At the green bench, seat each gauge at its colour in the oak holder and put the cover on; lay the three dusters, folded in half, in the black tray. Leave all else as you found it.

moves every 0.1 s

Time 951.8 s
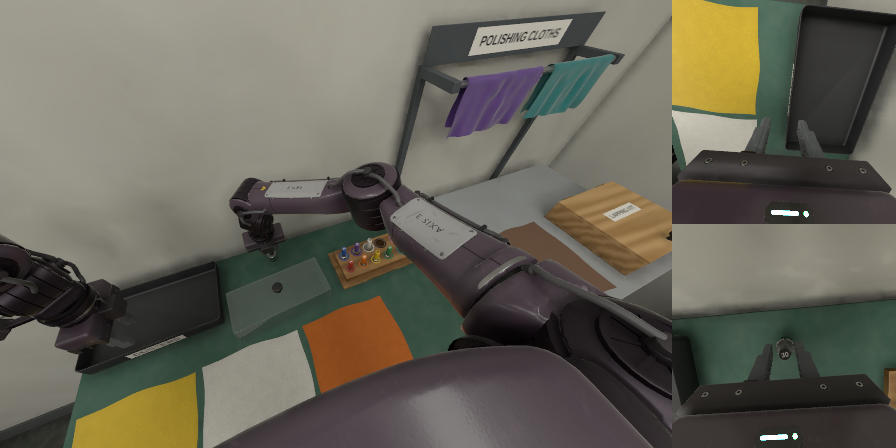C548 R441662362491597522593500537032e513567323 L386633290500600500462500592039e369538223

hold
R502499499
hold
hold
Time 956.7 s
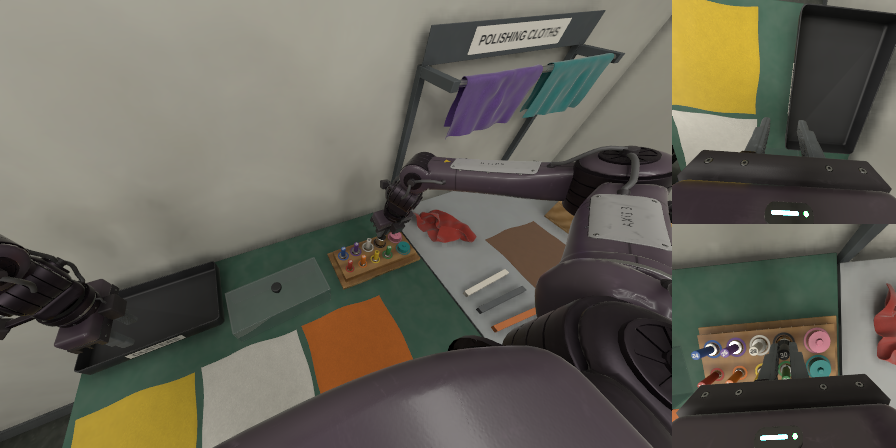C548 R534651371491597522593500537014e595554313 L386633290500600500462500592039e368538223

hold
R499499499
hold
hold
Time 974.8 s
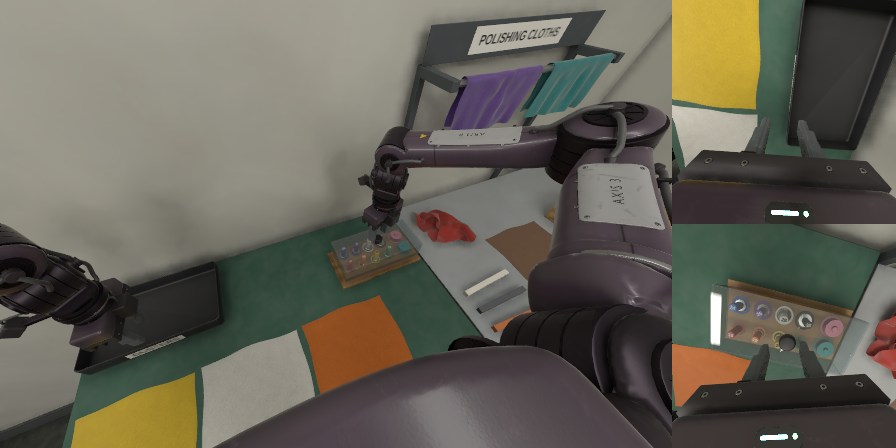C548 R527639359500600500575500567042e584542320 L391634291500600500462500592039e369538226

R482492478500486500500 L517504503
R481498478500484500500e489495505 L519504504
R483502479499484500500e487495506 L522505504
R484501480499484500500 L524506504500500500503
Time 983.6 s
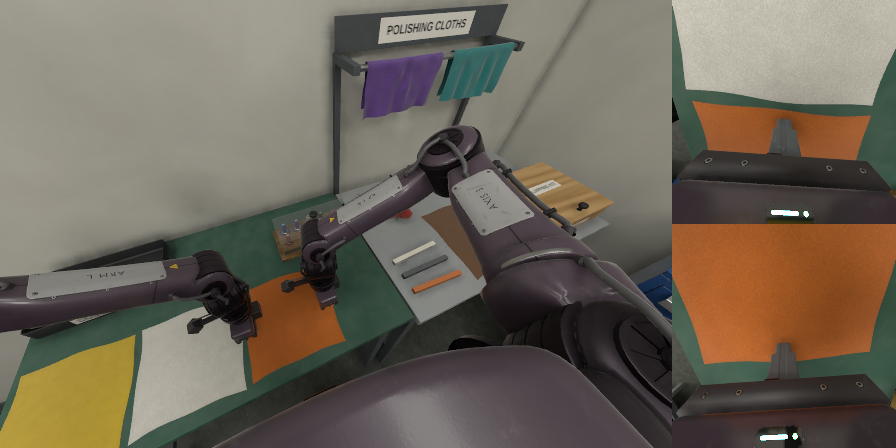C548 R487672322500600500462500593000e544556332 L438671302500600500462500593000e390556269

R500500499500500500540 L500501499500500500540
R500501499500500500540 L500502499500500500540
R500500499500500500540 L500502499500500500540
R501499499500500500539 L500500499500500500540
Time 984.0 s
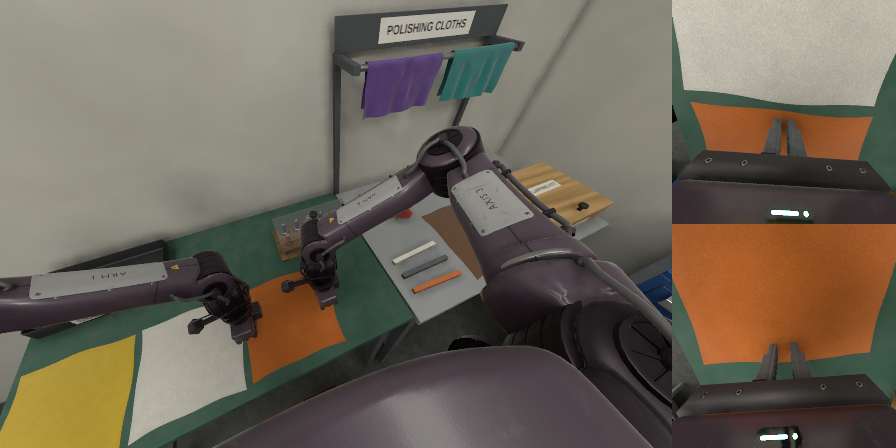C548 R486672322500600500462500593025e544556332 L438672302500600500462500593015e390557269

L500499499500500500535
hold
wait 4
R500500500 L500500499
R500501500 L500501499
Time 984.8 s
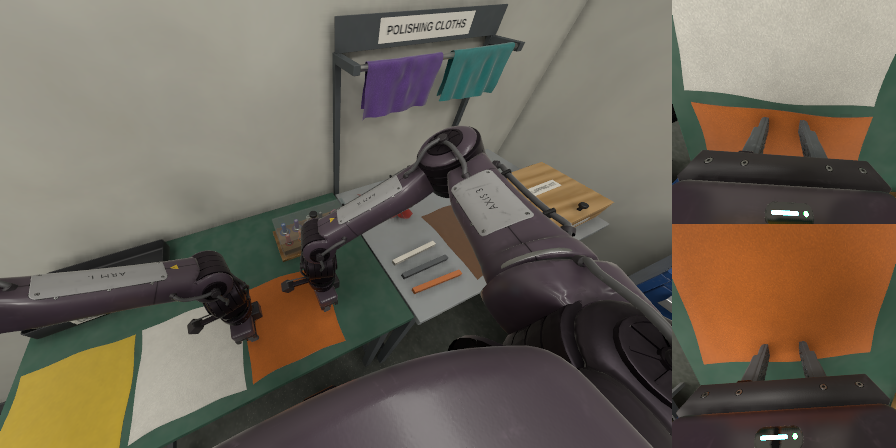C548 R486672322500600500462500593042e544557332 L438672302500600500462500593042e390557269

R500502499 L500502499
hold
L500502499
hold
hold
R500501499
hold
hold
hold
L500501499
hold
hold
L500502499
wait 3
R500501499500500500490 L500501499500500500490
R500501499500500500490 L500502499500500500490
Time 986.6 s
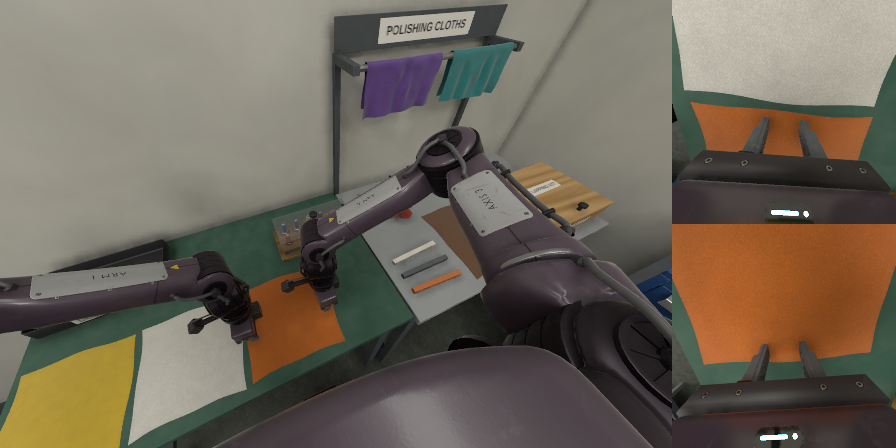C548 R486672322500600500462500593042e544557332 L438672303500600500462500593042e390557269

R500502499500500500490 L500502499500500500490
hold
R500501499 L500501499500500500490
R500501499500500500490 L500502499500500500490
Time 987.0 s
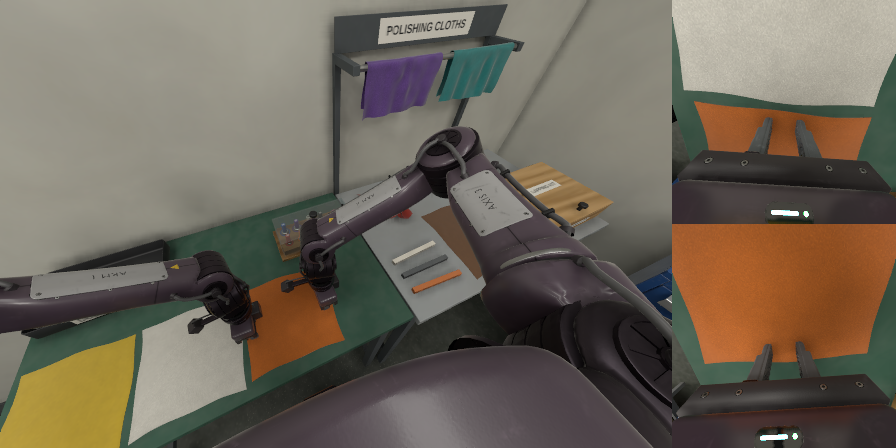C548 R486672322500600500462500593033e544557332 L438672303500600500462500593033e390557269

R500501500500500500490 L501502499500500500490
R500501499500500500490
hold
R501501499500500501490 L500501498500500500490
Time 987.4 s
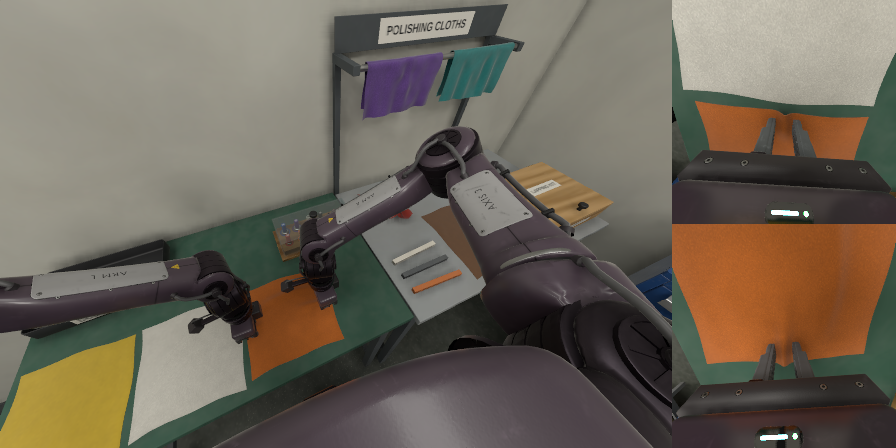C548 R486672322500600500462500593016e544557332 L438672303500600500462500593022e390557269

R501502499500500501490 L500502498500500500490
R501502499500500500493 L501502498500500500492
R501501499500500500493 L501502498500500500493
L500502498500500500493
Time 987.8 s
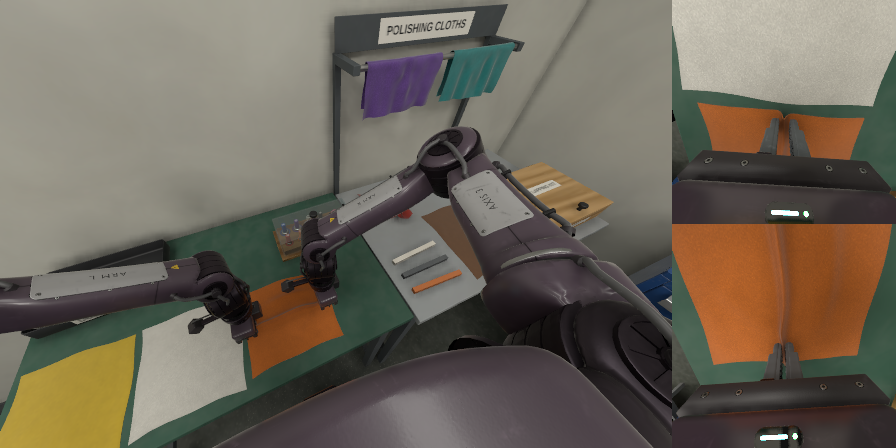C548 R486672322500600500462500593004e544557332 L438672303500600501462499593009e390557269

R501502500500500500495 L501502498499500500493
L501501498499500500495
hold
R501501500 L500502498
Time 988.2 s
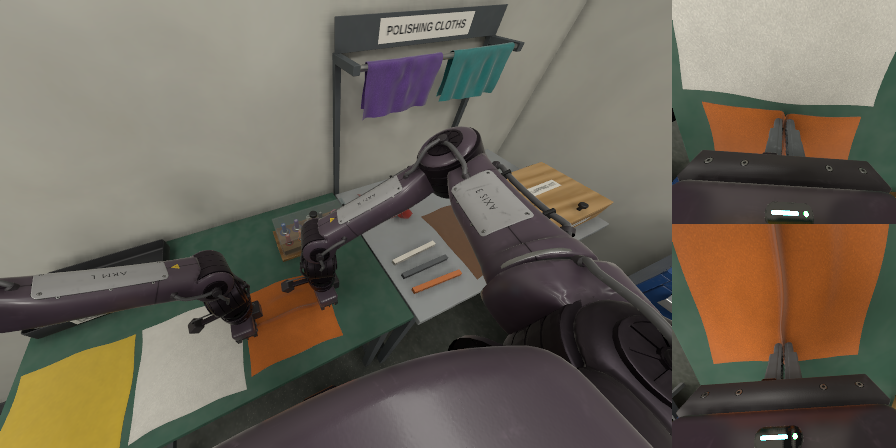C548 R486672322500600500462500592002e544557332 L438672303500600500462500592003e390557269

hold
hold
R501502500
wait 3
R501497500 L500497498
R501493500 L500493498
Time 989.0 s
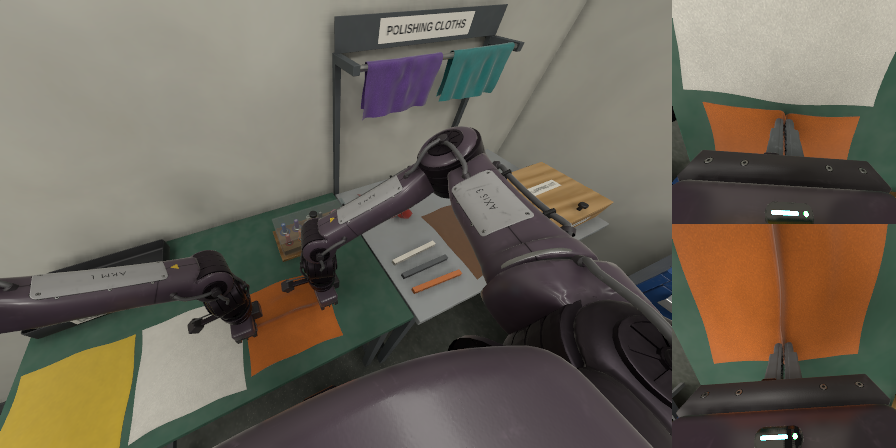C548 R486672322500600500462500592002e545557332 L438672303500600500462500593002e390557269

R501488499 L501488499
R501484498 L501484498
R500480499 L500480497
R500478499 L500478499
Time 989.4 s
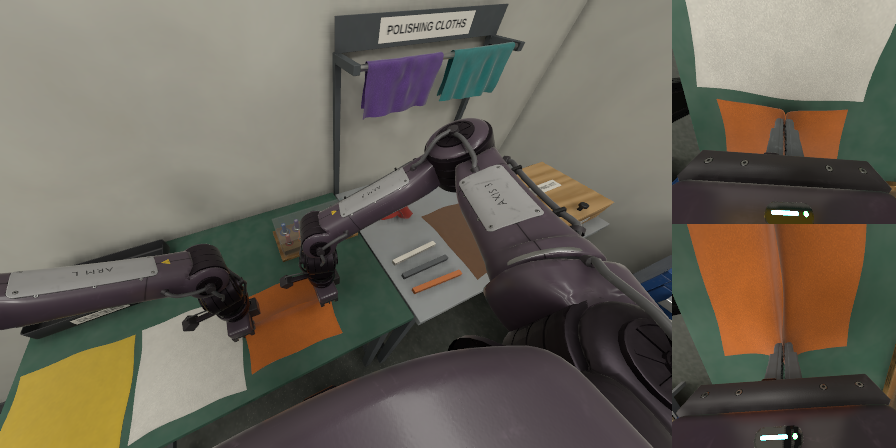C548 R486665322499600500462500592002e547553332 L438665302500600500462500593002e388553267

R501476499 L500477499
R501476499 L501476499
R500476500e502484499 L501476499e500484498
R501476499 L500476499
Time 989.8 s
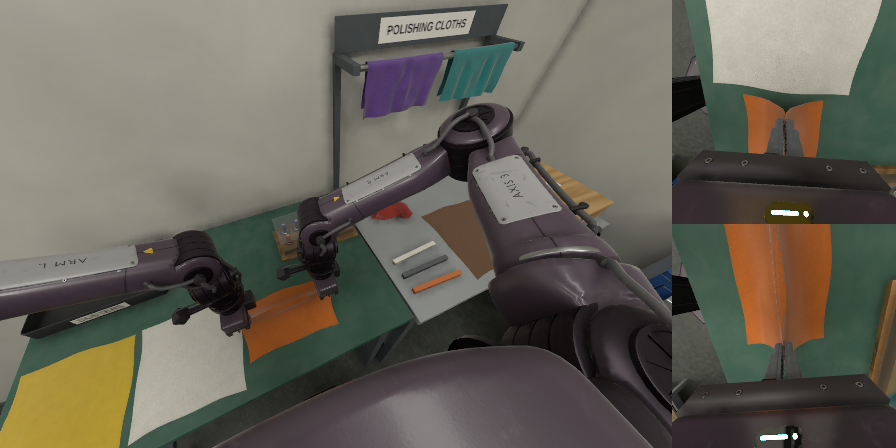C548 R486655322499600500462500593002e549547331 L438655302500600500462500592002e387547265

R501475499 L500475499
R501476499 L500475499
R500476499 L500476499
R500477499 L500478499
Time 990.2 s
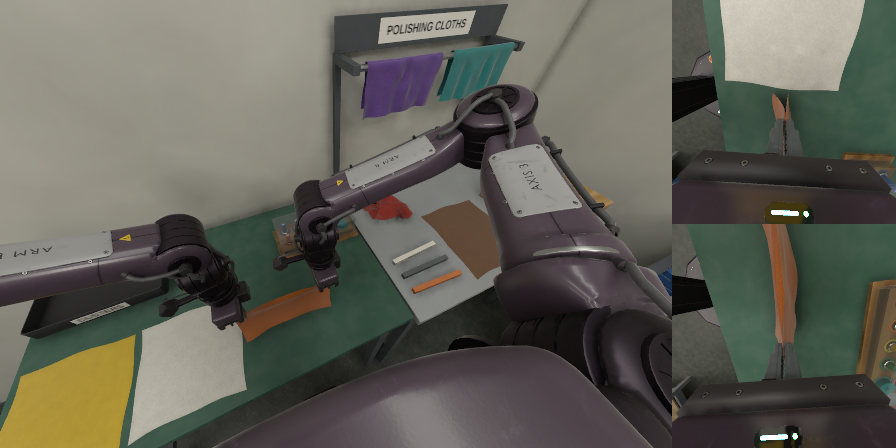C548 R487644322499600500462500593002e552541330 L438644302500600500462500593002e385541263

R500479499 L500479499
R501481499 L500481499
R501484499 L501483499
R500486499 L501486498
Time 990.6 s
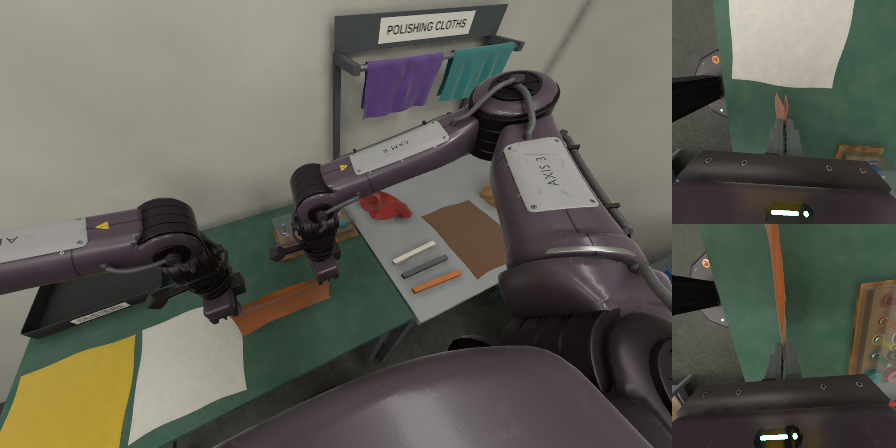C548 R487636322499600500462500592002e554537329 L438636302500600500462500592002e385537261

R501489499 L500489499
R501491499 L500492499
R500495499 L500495499
R500498499e496496499
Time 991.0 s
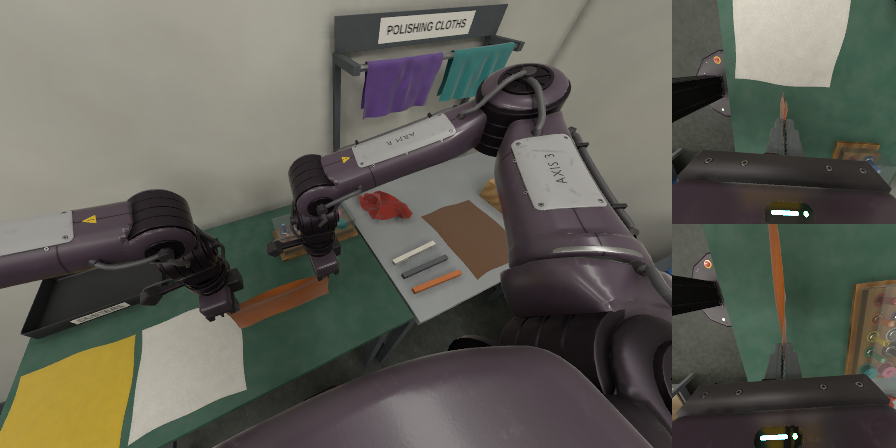C548 R486632322499600500462500593002e555535329 L438632302500600500462500593002e384536260

hold
hold
hold
hold
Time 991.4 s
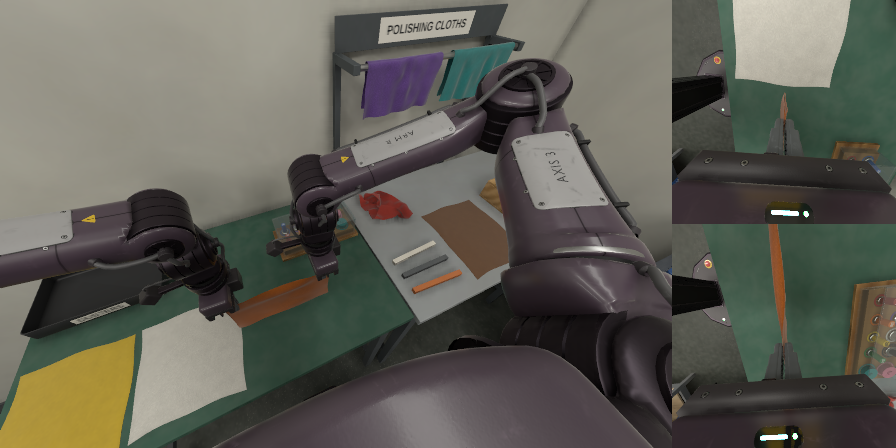C548 R486632322500600500462500593002e554534329 L438632302500600500462500592002e384536260

hold
hold
hold
hold
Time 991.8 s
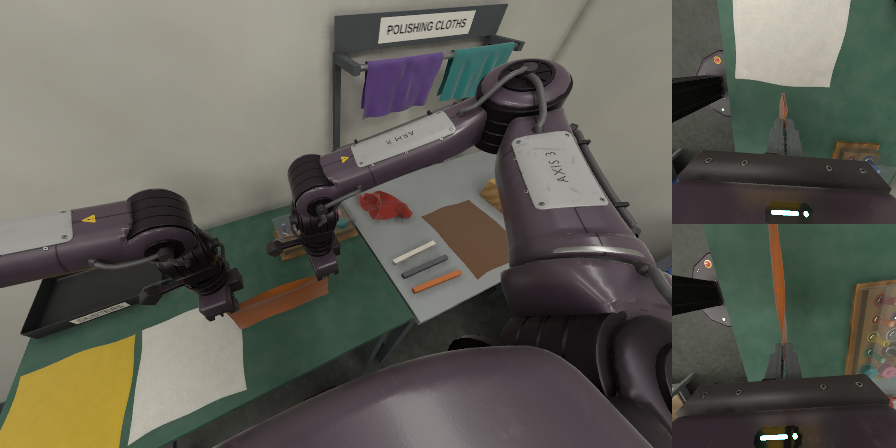C548 R486632322500600500462500593002e554534328 L438632302500600500462500593002e384536260

B500501500
B501507500
B501515501
B502525502
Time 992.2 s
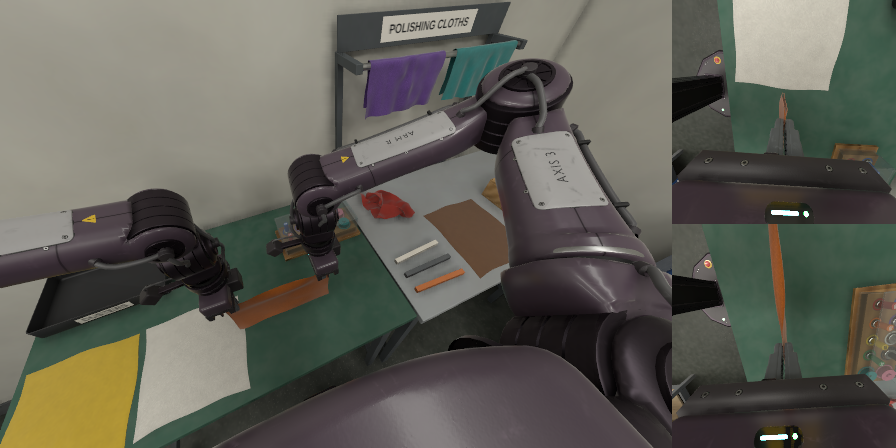C549 R486632322499600500462500593002e554534328 L437632302499600500462500593002e384535260

B503533503
B503541503
B504547504
B504553504
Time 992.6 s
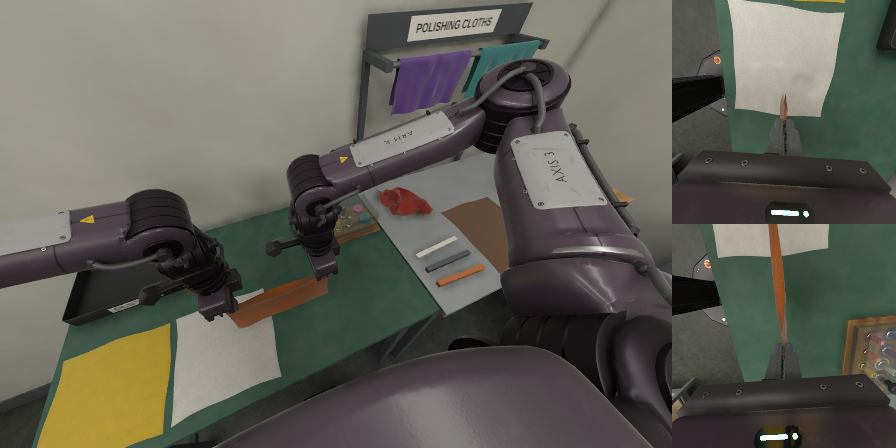C548 R486632322500600500462500593002e557534329 L438632302500600500462500592002e387536261

B505557504
B505560504
B505561504
B505562505
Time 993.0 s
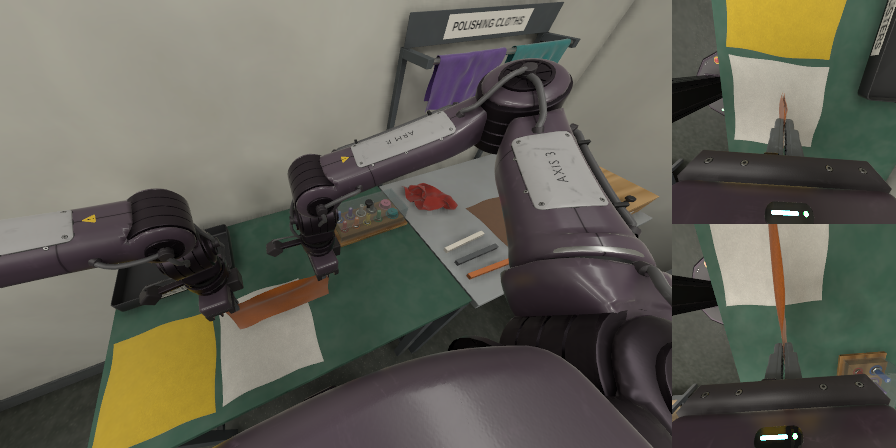C548 R486632322500600500462500593002e558534329 L438632302500600500462500593002e388536261

B505561505
B504559504
B504555504
B504550504
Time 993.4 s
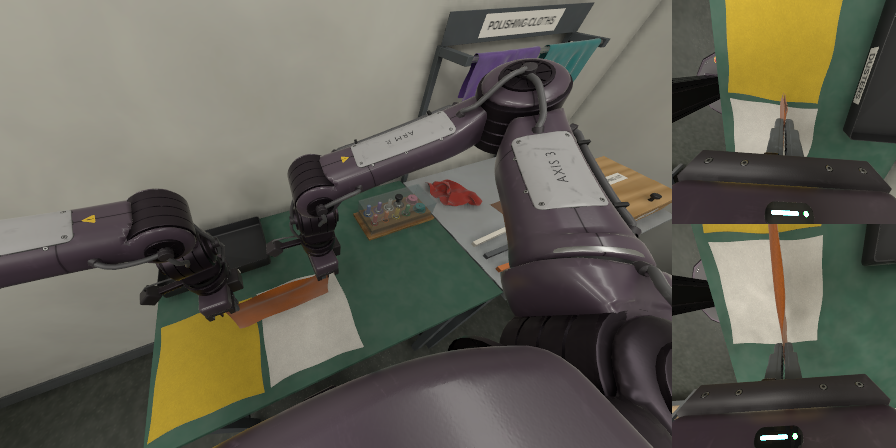C548 R487632322500600500462500593002e558534330 L438632302500600500462500593002e388536261

R503500500500500500500 B504544504
R503500500 B503538503
B503530502
B502521501
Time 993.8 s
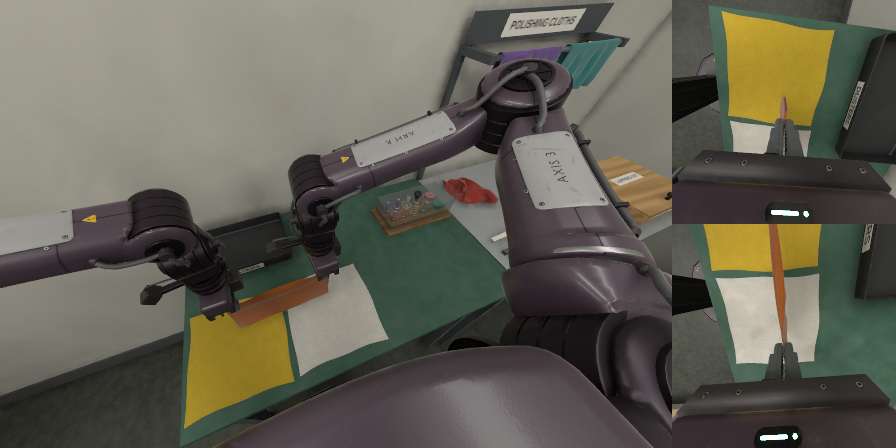C548 R487632322500600500462500593002e557534329 L439632302500600500462500593002e387536261

B501512501
hold
hold
hold
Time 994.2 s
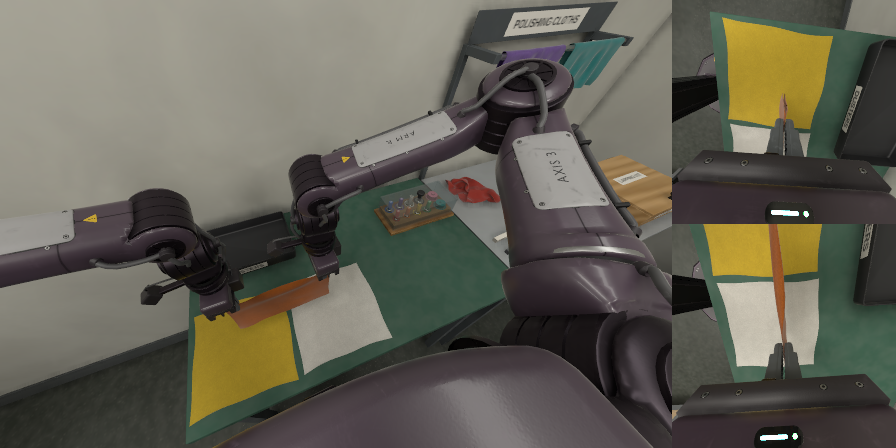C548 R487632322500600500462500593002e555534328 L438632302500600500462500593002e384536260

hold
hold
hold
hold
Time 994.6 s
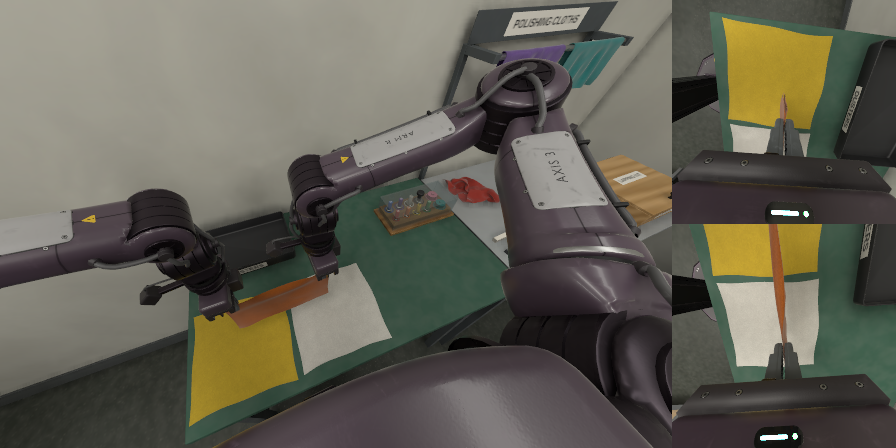C548 R487632322500600500462500593002e555534329 L438632302500600500462500593002e385536260

hold
R498499502 L498499501
R494499504501500500500 L494499504501500501500
R491499506 L491499506
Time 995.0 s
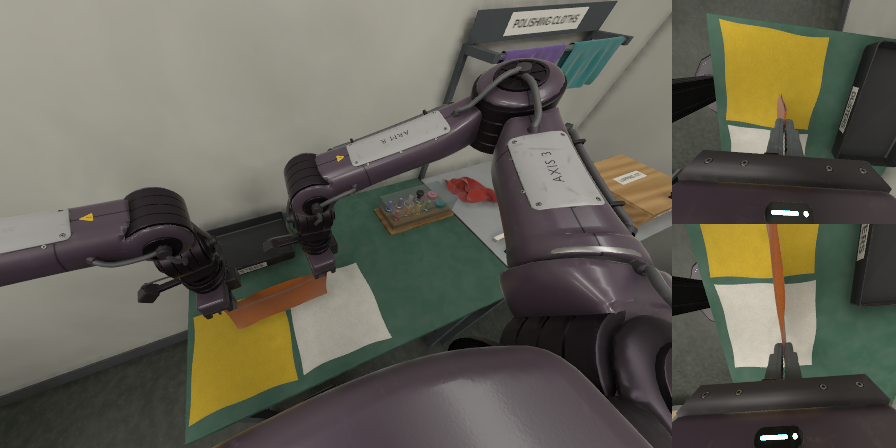C548 R484632324500600501462499593002e553534329 L436632304499600501462499593002e384536259

R489498507502500501500 L489499507501500500500
R487498509 L487498509502500501500
R486498510502500501500 L485498511503500501500
R484498512503500501500 L483498512504500501500
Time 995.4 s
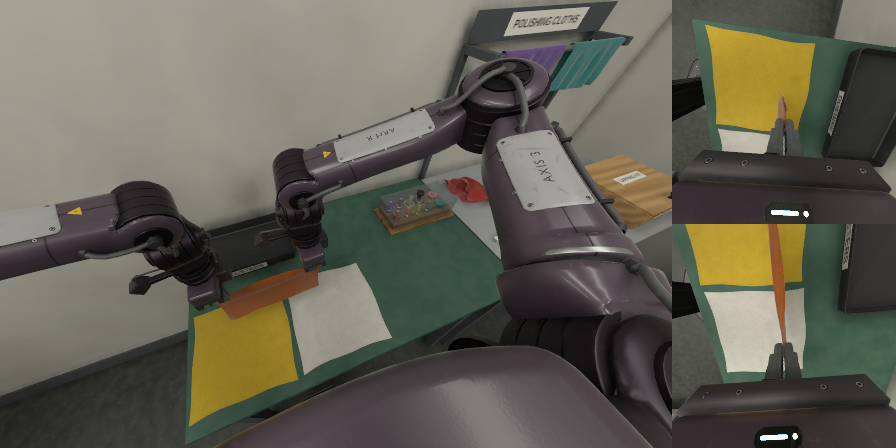C548 R478631328499600503462496593002e549534329 L430631309499600504462496593002e383535258

R481498514504500502500 L481498514504500502500
R479498515505500502500 L479497516504500502500
R478497517506500502500 L478497517505500502500
R477497518506501502500e480498498 L477498518506500503500e498498496
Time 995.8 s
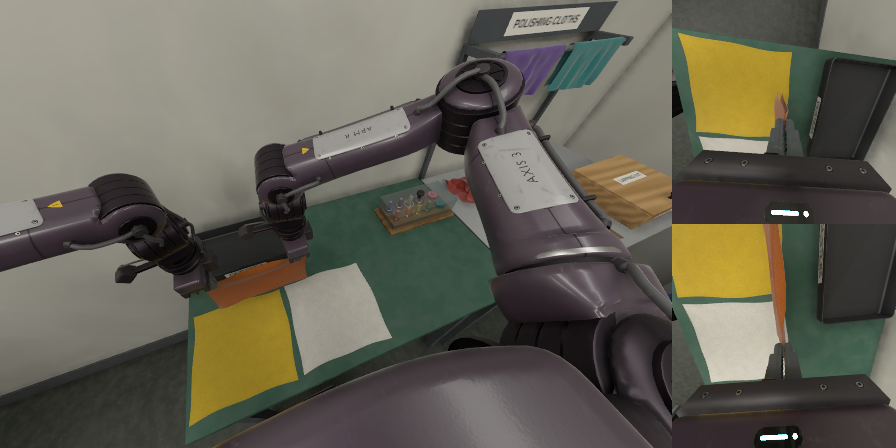C548 R469630336496599511463489592002e541534329 L420630316496599510463489592002e381536255

R477497518506501503500e480498497 L476498518506500503500e498498496
R477497518506500503500 L476496518506500503500e497500496
R477497518506500503500 L477496519507500503500e497501496
R478497520507500503500 L478498520507500503500e498500497
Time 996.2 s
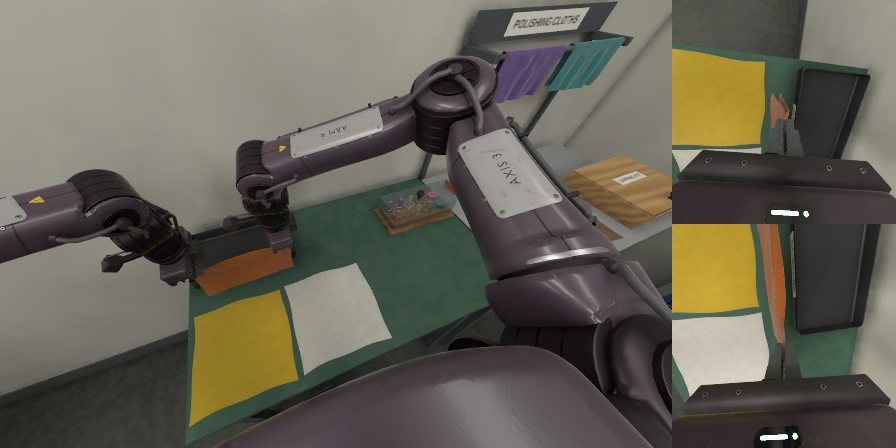C548 R459630343493598518464481591002e533533328 L411630324493598518463480591002e380535252

R479498521507500503500 L479498521506501503500
R481498522506500502500 L480497522506501502500
R482498523506500502500 L481498524506500502500
R483498525506501503500 L483498525506500503500
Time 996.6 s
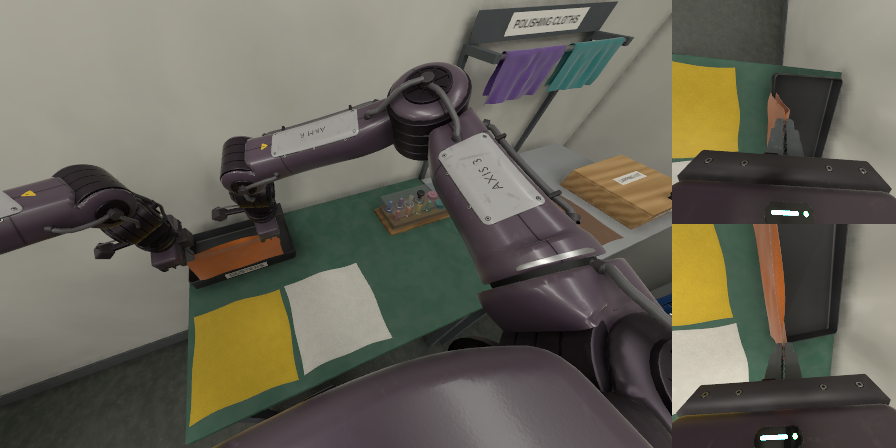C548 R449629355489595528465470589002e526535326 L401629336489595528465470589002e380536252

R486499526506501503500 L486499525506500503500
R488499527506500503500 L487499526506500502500
R489499527506500502500 L488499527506500502500
R490500527505500502500e484506495 L489499527505500502500e510503517
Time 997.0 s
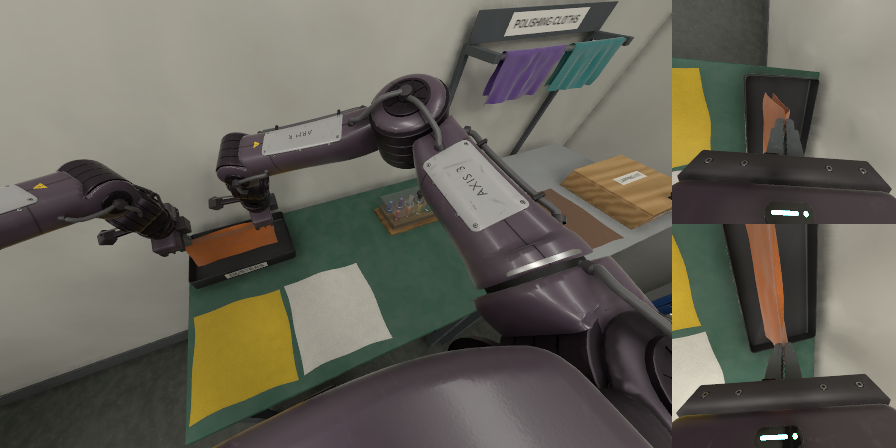C549 R443629367486592536466462586002e521537325 L394629348487592536466462586002e381538256

R490500527504500502500 L490500527504500502500
R491498528503500501500 L490498528503500502500
R491500526502500501500 L491500526502500501500
R491501524 L491501524
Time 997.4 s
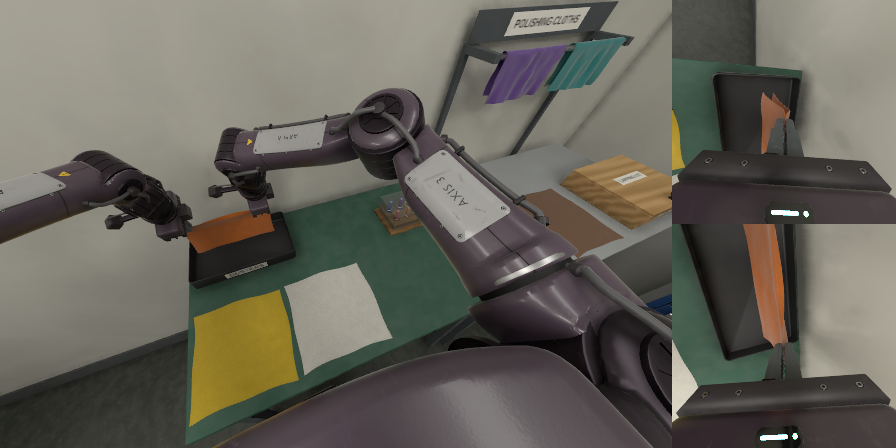C549 R438630380485591539467458585002e514540323 L390630360485591539467458585002e386540263

R493503522 L492502522
R494505519 L493505520501500501500
R495508516 L495508517
R496510512 L496511512
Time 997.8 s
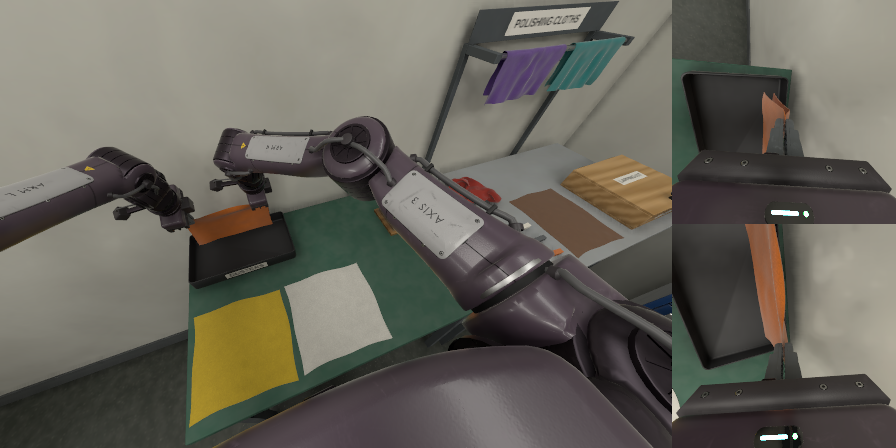C549 R435633388485591539467458585002e506548319 L386633369485591539467458585002e392544270

R498512509 L497511509
R500512506 L499511506
R501511503 L500511503
R502510501 L500510502
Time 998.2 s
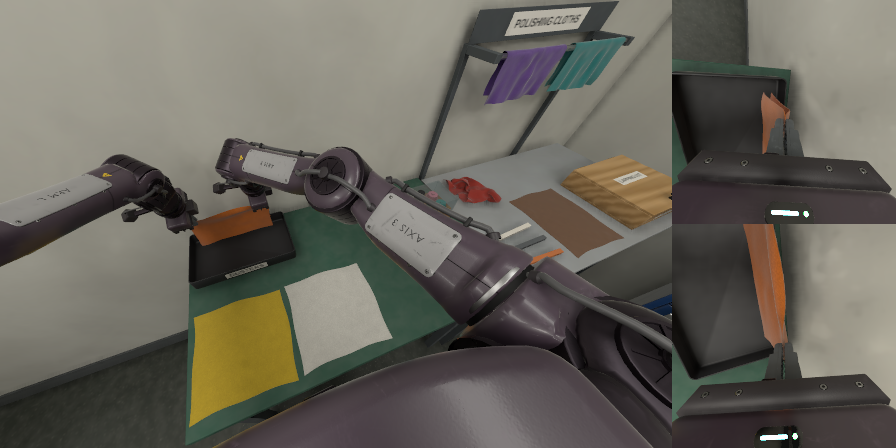C549 R433639392485591539467458585002e500556315 L385639372485591540467458584002e396549273

R503508499 L500508501
R503506498 L501506500
R504504498 L501504500
hold
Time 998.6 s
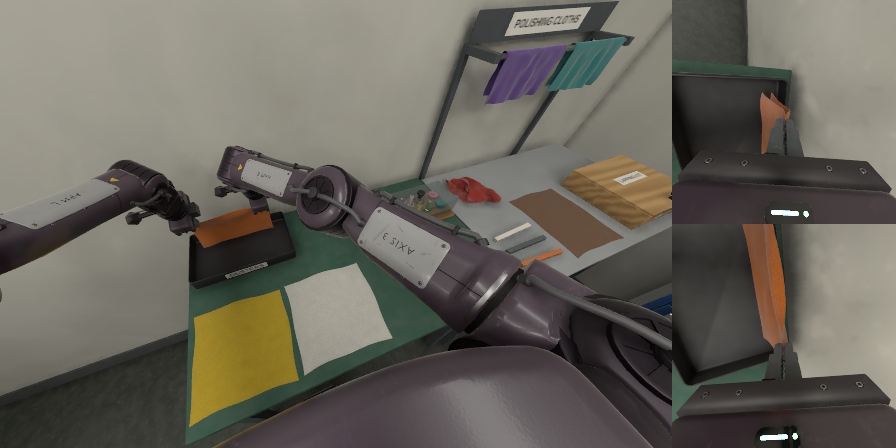C549 R433641392485591539467458585002e496561312 L385642373485591540467458584002e397551274

L502500498
hold
hold
R504499497
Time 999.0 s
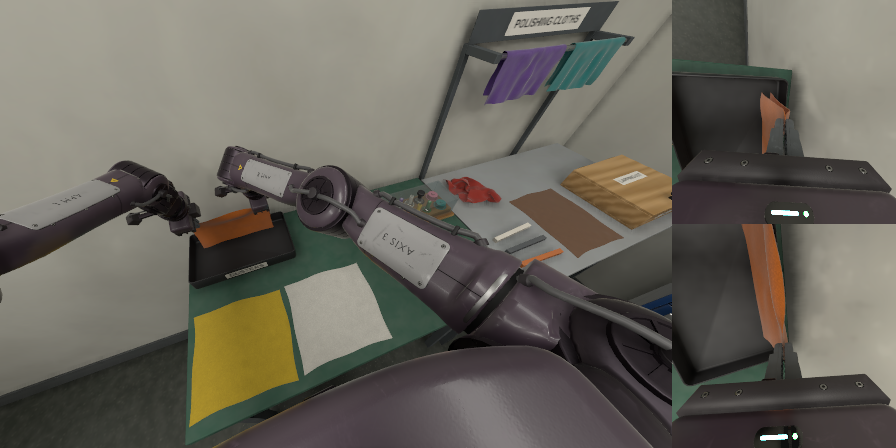C549 R433642392485591539467458585002e496561312 L385642373485590540467457584002e397551274

hold
L502498498
L503498498500500500500
R505498496
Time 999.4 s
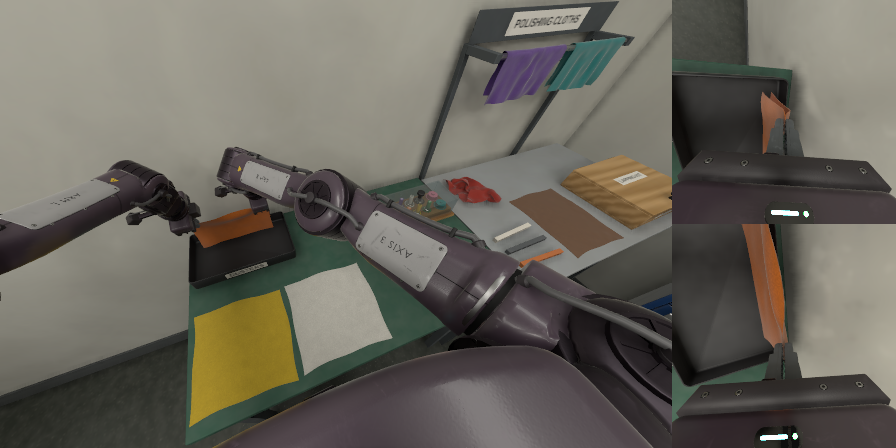C549 R433642392485591539467458585002e496562311 L385642373485591540467458584002e397551274

hold
hold
hold
hold
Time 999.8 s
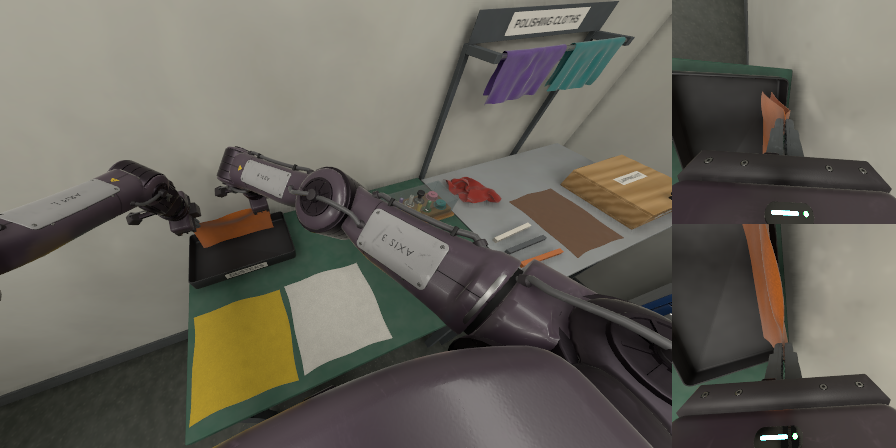C549 R433642392485591539467458585002e496561312 L385642373485591540467458584002e397551274

hold
R506501495e501505499 L503501497
R508504492e505505504 L504504495500500500500
R510506490 L504506493
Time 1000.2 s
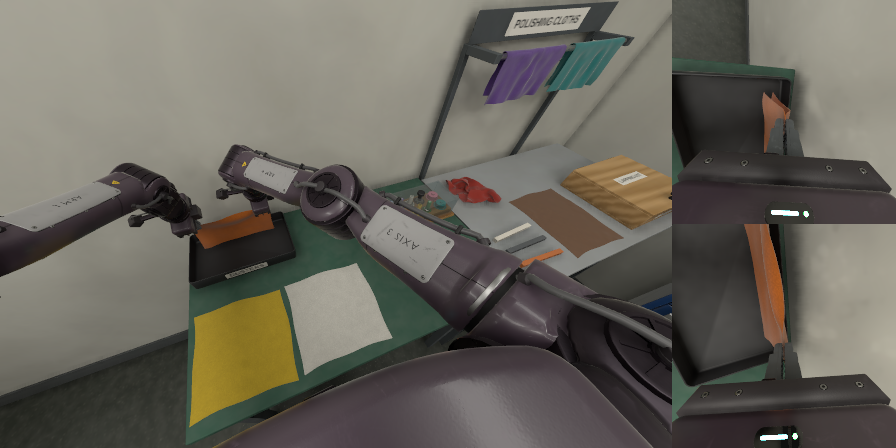C549 R434643391485591539467458585002e498562313 L386643372485591539467458585002e397552274

R510505489499500500500 L505507492499500500500
R509505489 L505507491
R507507487499500499500 L504506489499500500500
R507507487499500499500 L504507488499500499500
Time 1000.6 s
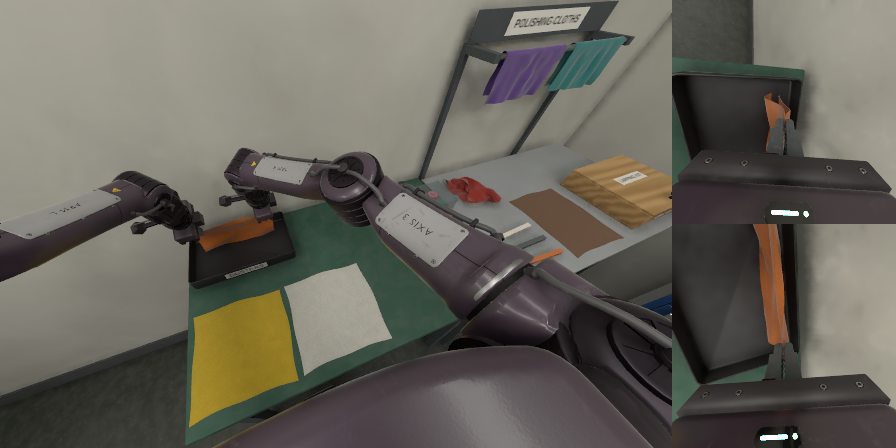C549 R436647387486591538467460585002e504560318 L387647368486591538467459585002e394552272

R507507488 L504508489
R506508489499500500500 L505508490499500500500e501503502
R506509489498500500500 L505508490e502502501
R507508489 L505508490499500500500
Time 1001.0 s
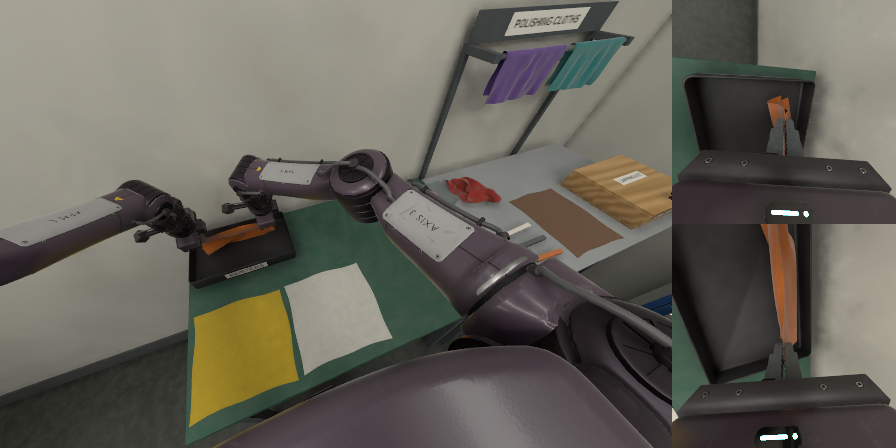C549 R438650382486592536467461586002e508560321 L389651364486592537467461586002e393552271

R506508489499500499500 L505508489498500499500
R506508490499500499500 L505508490
R505509489 L504508490499500500500
R505509490499500500500 L504508490498500500500
